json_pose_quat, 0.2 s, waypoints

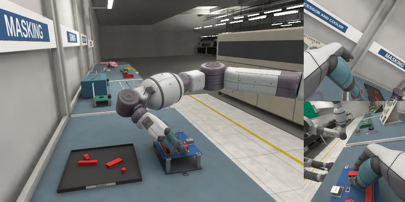R 636 -445 76, -68 23 -69, 33 94 -1, 13, tips 22 35 154, 23 82 155, 9 54 88. L 713 39 357, 18 -92 -34, -96 -10 -26, 119, tips 21 14 152, 30 -130 154, 6 -130 154. Base. Camera 1048 144 434, -44 -86 -26, -88 47 -3
{"right": {"position": [0.636, -0.445, 0.076], "rotation": [0.387, -0.154, -0.907, -0.063], "gripper": 0.013, "thumb": [0.022, 0.035, 0.154], "index": [0.023, 0.082, 0.155], "middle": [0.009, 0.054, 0.088]}, "left": {"position": [0.713, 0.039, 0.357], "rotation": [0.299, 0.556, -0.602, 0.490], "gripper": 0.119, "thumb": [0.021, 0.014, 0.152], "index": [0.030, -0.130, 0.154], "middle": [0.006, -0.130, 0.154]}, "base": [0.000, 0.000, 0.000]}

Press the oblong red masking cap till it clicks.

{"right": {"middle": [0.009, 0.054, 0.091]}}
